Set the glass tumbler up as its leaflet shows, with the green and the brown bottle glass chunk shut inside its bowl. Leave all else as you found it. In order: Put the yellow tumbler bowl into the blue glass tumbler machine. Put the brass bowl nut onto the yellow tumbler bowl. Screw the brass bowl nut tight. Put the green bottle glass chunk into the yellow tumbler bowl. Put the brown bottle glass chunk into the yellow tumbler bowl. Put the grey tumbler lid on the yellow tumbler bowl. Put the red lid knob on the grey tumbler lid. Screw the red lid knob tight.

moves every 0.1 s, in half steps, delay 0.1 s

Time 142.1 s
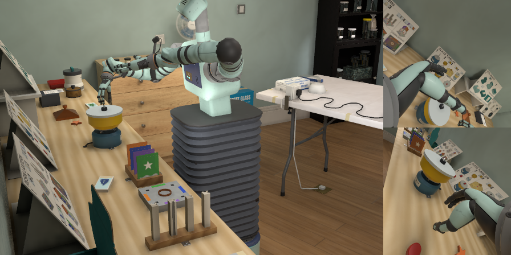C520 R388660797506599484468486406051t513508605i518571606m503571605e447641869 L432591704435505576570467563081t513510603i518411604m503411605e533570641

R504522533515468509500e495496498
R504522529514468507500e493500494
R505524526512468508500
R505532524510476507500
R503544521505488502500
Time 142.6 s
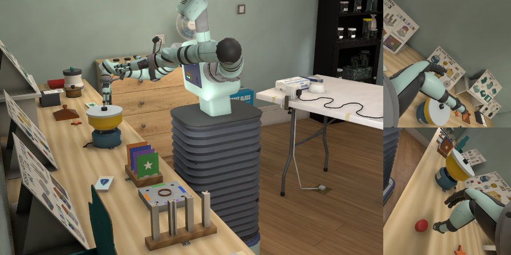C520 R389668807501600497500497400051t513508605i518571606m503571605e446641869 L432591704435505576570467563081t513510603i518411604m503411605e533570641

R502538514
R503516505
hold
hold
hold
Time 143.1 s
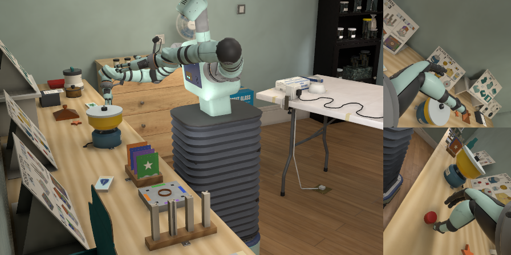C520 R389676810500600500505500400051t513508605i518571606m503571605e448643868 L432591704435505576570467563081t513510603i518411604m503411605e533570641

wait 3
R504520498
R504542498
R504546498
R504544498503500501500t500503500i500498500m500497500
R504540498t500505500i500496500m500495500
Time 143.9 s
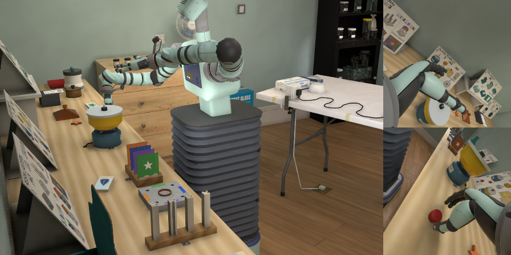C520 R390683810500600500505500400051t513508605i518571606m503571605e449647866 L432591704435505576570467563081t513510603i518411604m503411605e533570641

R502532499m500495500
R502516499t500504500i500496500m500495500
Rt500504500i500495500m500495500e501510493
Rt500504500i500495500m500495500
Rt500504500i500494500m500495500
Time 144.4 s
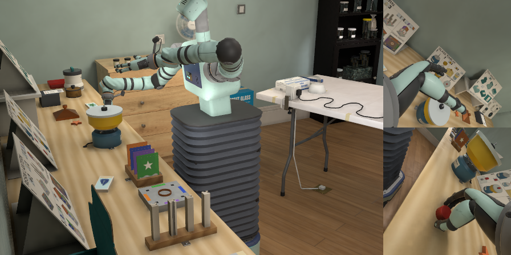C520 R390691809500600501505501400038t513514605i518565606m503564605e451652864 L432591704435505576570467563081t513510603i518411604m503411605e533570641

Rt500504500i500494500m500495500
Rt500504500i500494500m500495500
Rt500504500i500494500m500495500
Rt499500500i500494500m500494500
Rt500504499i500497499m500499499
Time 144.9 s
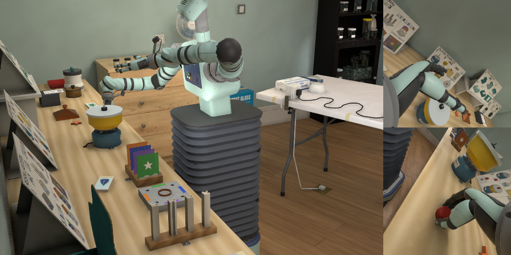C520 R390691809500600501505501400027t513517605i518558606m503557606e451651864 L432591704435505576570467563081t513510603i518411604m503411605e533570641

Rt501512497i500493497m500497498
R503494501t502521495i499490497m500496498
R502478499t502521495i499489497m500495498
R503460492t501520495i499488497m500494498
R505446478m501493498
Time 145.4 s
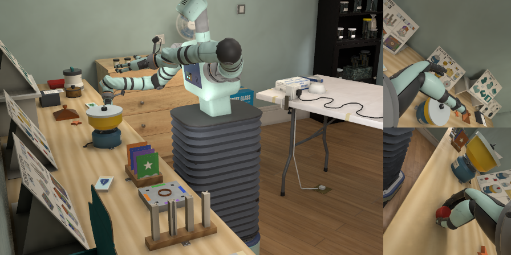C520 R390689809500600501505501400024t513520604i518557605m503557605e450650864 L432591704435505576570467563081t513510603i518411604m503411605e533570641

R507436462t501518495i500487496
R507430448
R508426437
R510422431e455476479
R510422431497500499500
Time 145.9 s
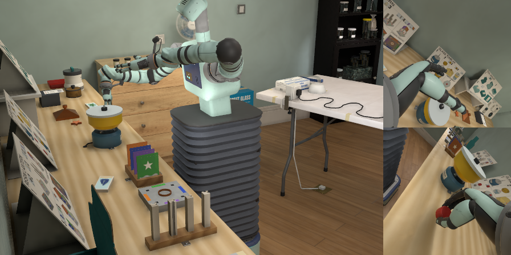C520 R391672798500600501505501400024t513520604i519556605m504557606e442643865 L432591704435505576570467563081t513510603i518411604m503411605e533570641

R510424431
R511426433
R509424434
R510424431e448468454
R510430427e451472446
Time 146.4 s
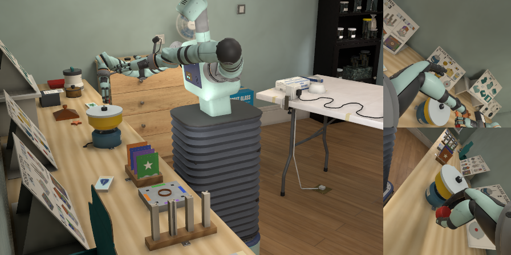C520 R393649777500600501505501400024t513520604i519556605m504557606e425632854 L432591704435505576570467563081t513510603i518411604m503411605e533570641

R511436422e452470438
R513446417e457474430
R514464410
R514490410
R512512415
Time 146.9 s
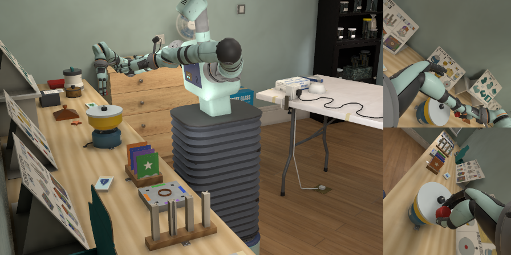C520 R396636753500600501505501400024t513520604i519556605m504557606e414626834 L432591704435505576570467563081t513510603i518411604m503411605e533570641

R509524434
R509526456
R506514480
R503502497
hold
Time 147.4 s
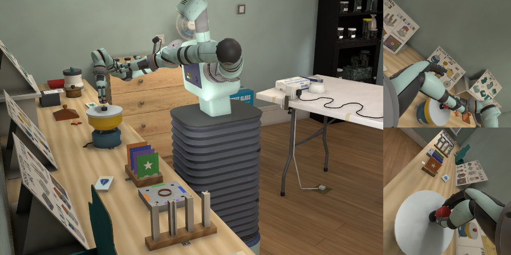C520 R398641740500600500505500400024t513520604i519556605m504557606e413629825 L432591704435505576570467563081t513510603i518411604m503411605e533570641

R501498502498500501500
hold
hold
hold
hold
R503500503
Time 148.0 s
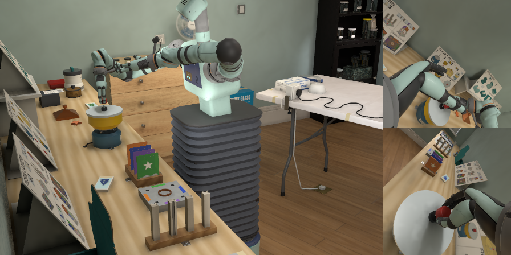C520 R397641740500600500505500400024t513520604i519556605m504557606e413629825 L432591704435505576570467563081t513510603i518411604m503411605e533570641

R505504502
R504506500
R503508501e504514494
R501508502
R501506502
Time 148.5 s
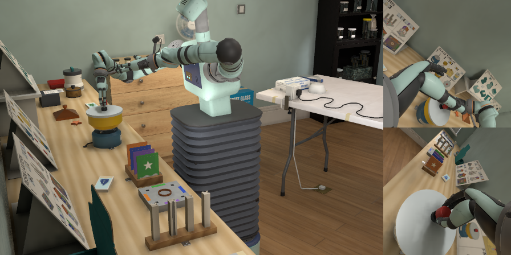C520 R398644740500600500505500400024t513520604i519556605m504557605e414632825 L432591704435505576570467563081t513510603i518411604m503411605e533570641

R501508502
R501510502
R501496502t502519494m500493497
hold
hold
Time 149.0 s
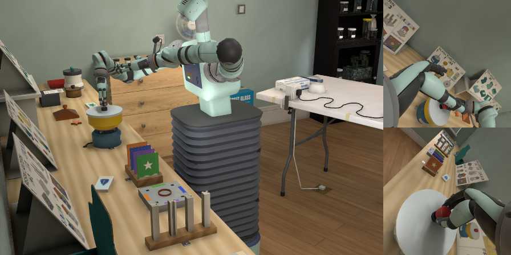C520 R398644740500600500505500400024t513519604i519556605m504556605e414632825 L432591704435505576570467563081t513510603i518411604m503411605e533570641

hold
hold
hold
R501490502
R501484502
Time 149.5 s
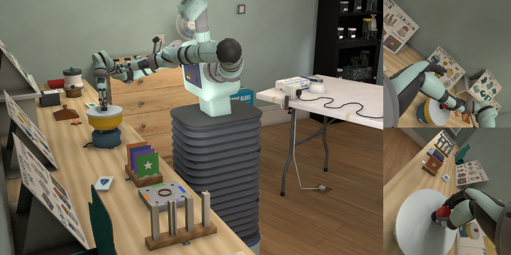C520 R398643740500600500505500400024t514520604i519556605m504556605e414631825 L432591704435505576570467563081t513510603i518411604m503411605e533570641

R503486501
hold
hold
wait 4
R501500502
R500502500
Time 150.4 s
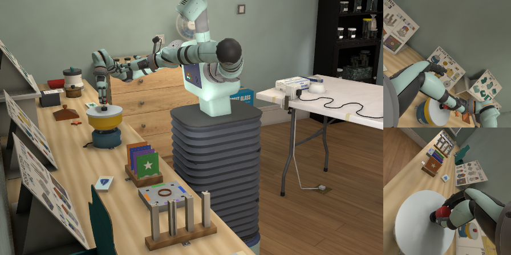C520 R398642740500600500505500400024t514520604i519556605m504556605e413630825 L432591704435505576570467563081t513510603i518411604m503411605e533570641

R502504499
R503506501
R503506501
R501506502
R501506502
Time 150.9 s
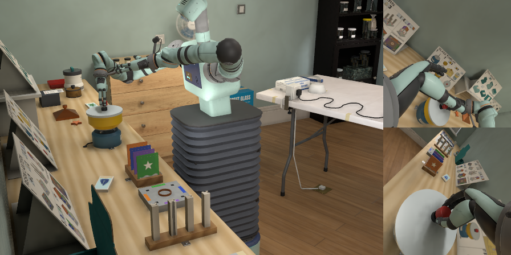C520 R398645739500600500505500400024t514520604i519556605m504556605e414632825 L432591704435505576570467563081t513510603i518411604m503411605e533570641

R501506502
R502506504
hold
hold
R499498503500526500500
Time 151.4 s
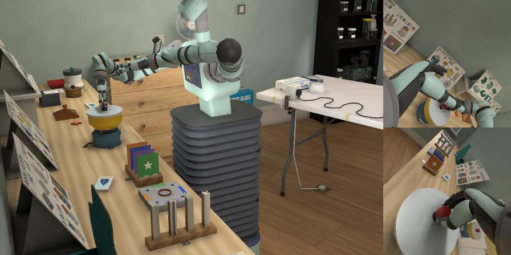C520 R398646739500600500505500400024t514520604i519556605m504557605e415633826 L432591703435505576570467563081t513510603i518411604m503411605e533570641

R499498503502554499500e502500510
R501498502502576499500
R499498503500592500500e496490500
R499498503498598501500
R499498503500600500500
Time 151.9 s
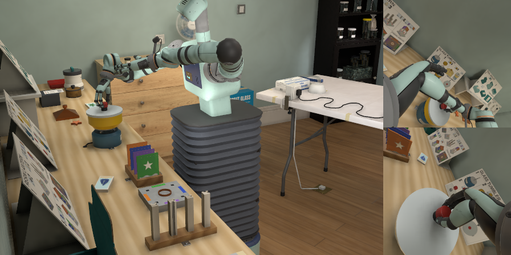C520 R398646739501600500436501423024t514520604i519556605m504557605e414630826 L432591704435505576570467563081t513510603i518411604m503411605e533570641

R500498504500600500500
R500498504501596502500e480458443
R502498504501582502500
R502498504500562500500t500514497i498490498m500494499
R500496504500536500500t500505499i499497499m500498499
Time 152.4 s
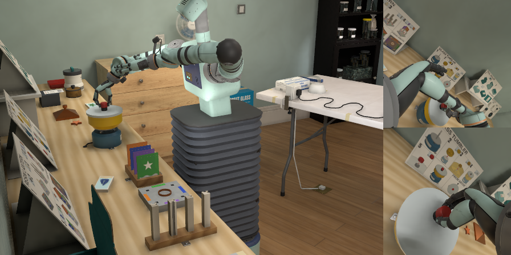C520 R397646739500600500400500493024t514520604i519556605m504557605e408617814 L432591703435505576570467563081t513510603i518411604m503411605e533570641

R502498504500510500500t500499500i500501500m500501500e495476494
R502498504500476500500t500499500i501501500m500502500e502508519
R503498503499444498500t500499500i501502500m500502500
R503498503497418499500t500498500i500502500m500503500
R502498504498402501500t500496500i500504500m500504500
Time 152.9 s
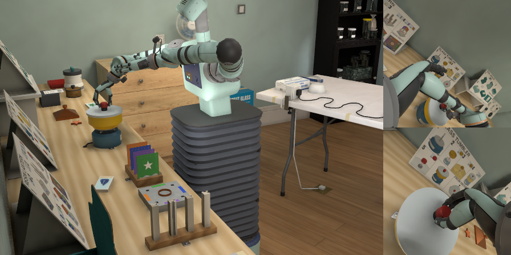C520 R398646739501600501405501470029t515518604i519559606m504559605e409618817 L432591704435505576570467563081t513510603i518411604m503411605e533570641

R502496504498396501500i500504500m500504500
R503496501498392501500t500498500m500502500
R501496502497394499500e514526522
R501496502496394500500t499500500i499501500
R501496502496394500500t498500500m500501500e500510480
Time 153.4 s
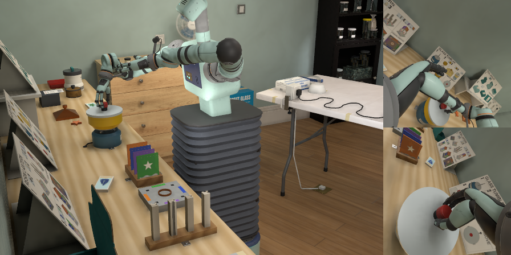C520 R398646740500600502474502404036t515515604i519564606m503563605e413628829 L432591704435505576570467563081t513510603i518411604m503411605e533570641

R501496502497396499500i499500500
R501496502499396498500
R501494502500396500500e484476432
R501496502498396501500
R500496500500402500500t499503500i500496500m500497500
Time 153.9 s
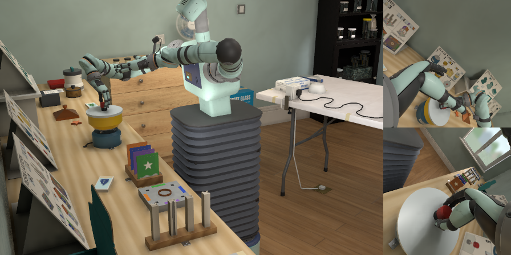C520 R398646740500600500568500427036t513515604i518564606m503564605e411626818 L432591704435505576570467563081t513510603i518411604m503411605e533570641

R502496499501440502500t500505500i500494500m500495500
R503496501501478502500t500505500i500494500m500495500
Rt500504500i500494500m500495500
Rt500499500i500498500m500495500
Rt500501500i500497499m500499500
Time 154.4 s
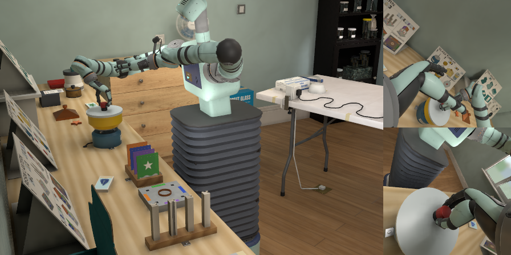C520 R398646740500600500591500458028t513518605i518558606m503558606e409620808 L432591704435505576570467563081t513510603i518411604m503411605e533570641

Rt501508499i499493498m500498499
R501498502500506500500t502516496i499489497m500496498
R501498502500534500500t502520495i499487496m500494498
R502496504500566500500
R502496504500590500500t502519495i500486496m500494498e512538560
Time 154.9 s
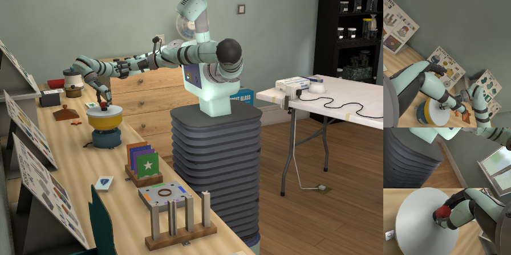C520 R398646740500600500581500441025t512519604i518557605m503557605e410622811 L432591704435505576570467563081t513510603i518411604m503411605e533570641

R501496502500602500500
R501498502498606501500
R501498502498608501500e513516553
R501496502498608501500
R501496502498608501500e500492520
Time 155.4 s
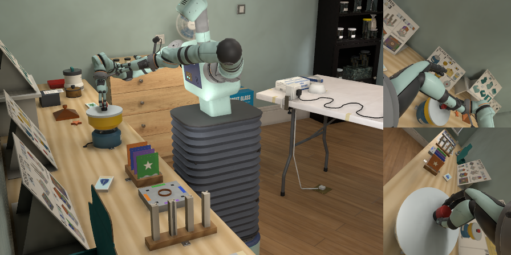C520 R398646739500600501496501400024t512520604i519557606m503557605e413629827 L432591704435505576570467563081t513510603i518411604m503411605e533570641

R501498502499608498500
R501498502499608498500
R501498502501608502500e483470453
R501498502501606502500
R501496502501596502500
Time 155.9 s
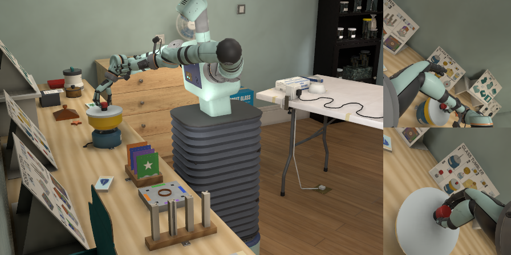C520 R398646739501600500412501453024t512520604i519557606m503557605e411623824 L432591704435505576570467563081t513510603i518411604m503411605e533570641

R501496502501580502500t503514497i498489497m501496499
R499496503501548502500t501505499i499496499m500499500
R501496502503514501500t500499500i500501500m500501500
R502496504502476499500i501502500m500502500
R502498504500444500500t500499500i501502500m500502500
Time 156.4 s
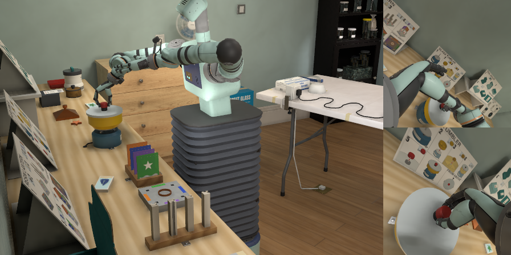C520 R397646739500600500400500491028t512518604i519559606m503558605e408614815 L432591703435505576570467563081t513510603i518411604m503411605e533570641

R502498504500418500500t500498500i500502500m500502500
R503498503500402500500t500496500i500505500m500505500
R503498503498398501500i499505500e523550555
R502496504498396501500t501498500i499503500
R501498502497394499500
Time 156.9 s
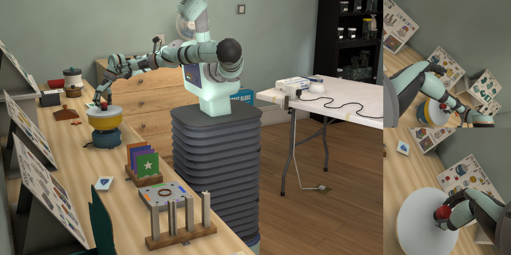C520 R398646740500600501445501416037t512515604i519564606m503564605e413627829 L432591704435505576570467563081t513510603i518411604m503411605e533570641

R501498502499396498500e506518499
R501498502499396498500
R503498501499394498500
R503496501498396501500e488488446
R503496501500396500500
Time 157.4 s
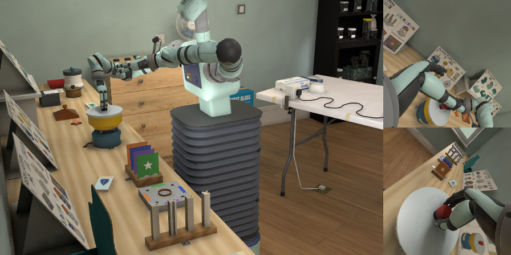C520 R398646740500600500542500409037t513515604i518564606m503564605e412628822 L432591704435505576570467563081t513510603i518411604m503411605e533570641

R503496501500396500500
R501496502500402500500t500504500i500496500m500497500
R501496502500438500500t500506500i500494500m500495500
R503496501503478501500i500494500
R502496504503496501500t500505500i500493500m500495500
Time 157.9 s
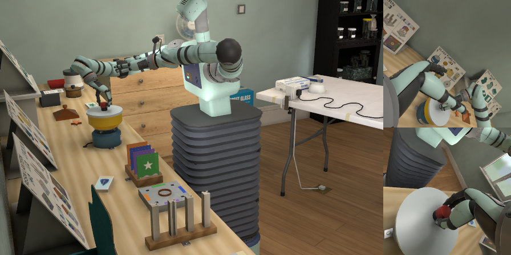C520 R398646740500600500590499456029t513519605i518560606m503560605e409620809 L432591703435505576570467563081t513510603i518411604m503411605e533570641

Rt500499500i500499499m500495500
Rt500503500i499496499m500499500
Rt501510498i499491498m501497499
R502498504500506500500t502518495i499487497m501496498
R502498504500532500500t502520494i499486496m501494497
R501498502501564502500t502520494i499485496m500493498e508534542
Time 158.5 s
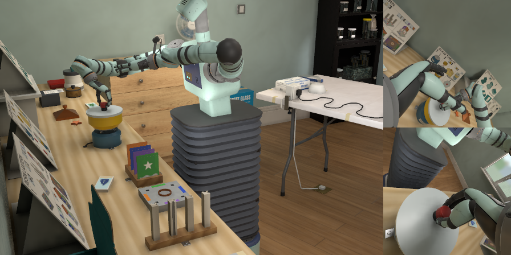C520 R398646740500600500587500451025t512520604i518558606m504559605e410621811 L432591703435505576570467563081t513510603i518411604m503411605e533570641

R501498502501588502500
R502496504500602500500
R501498502498606501500e516526563
R501498502498608501500
R501498502498608501500e507502539
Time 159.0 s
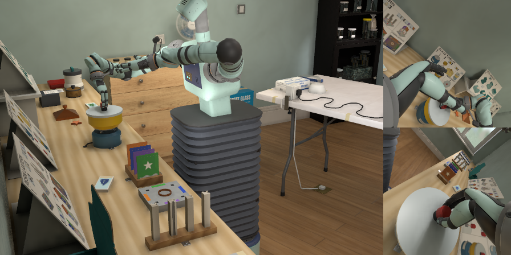C520 R398646739500600501526501404025t512521604i517558606m503558605e412628825 L432591704435505576570467563081t513510603i518411604m503411605e533570641

R501498502498608501500
R501498502500608500500e494482496
R501498502500608500500
R501498502500608500500
R499498503500604500500
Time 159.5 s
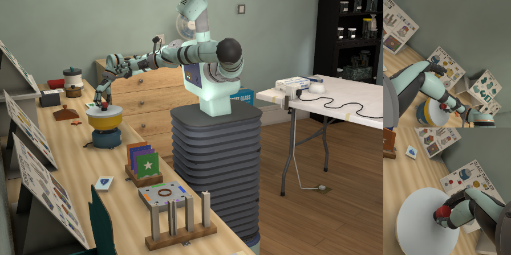C520 R398646739500600500430500429025t512521604i518558606m503558605e412624827 L432591704435505576570467563081t513510603i518411604m503411605e533570641

R499498503501594502500
R499496503503578501500t502514496i500489497m500495498
R501496502500548500500t500505499i500496499m500498499
R502496504500514500500t499500500i500501500m500501500
R502496504500476500500t500499500i499502500m500502500
